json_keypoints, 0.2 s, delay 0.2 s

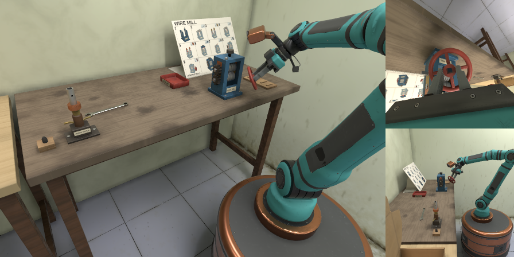R 406 80 917, 25 59 -77, -95 31 -7, 29. Base. Camera -460 532 1257, 81 -18 -55, -18 -98 4
{"arm": {"points": [376.4, 10.1, 1009.4, 429.2, 72.9, 918.4, 382.6, 88.1, 915.1]}, "base": [0.0, 0.0, 0.000]}

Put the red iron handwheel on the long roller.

{"arm": {"points": [481.4, -61.0, 976.3, 494.8, 34.6, 904.2, 474.5, 34.2, 902.8]}}
